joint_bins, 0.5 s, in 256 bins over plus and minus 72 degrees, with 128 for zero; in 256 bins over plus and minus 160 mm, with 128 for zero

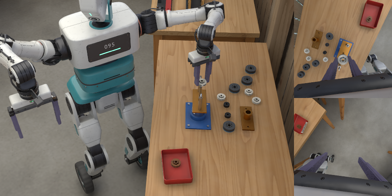R joints -31 138 40 66 127 -104 10, 472 -407 1193, 0 0 -100, 0 -100 0, 128. L joints 109 64 -87 108 -76 106 43, 409 320 1050, 0 0 -100, -4 -100 0, 41. Torso joints 346. Camera 1532 -491 2301, -64 31 -70, 45 89 -2

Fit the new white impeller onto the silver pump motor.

128 128 128 127 128 128 128 255 127 129 121 132 125 121 128 70 128
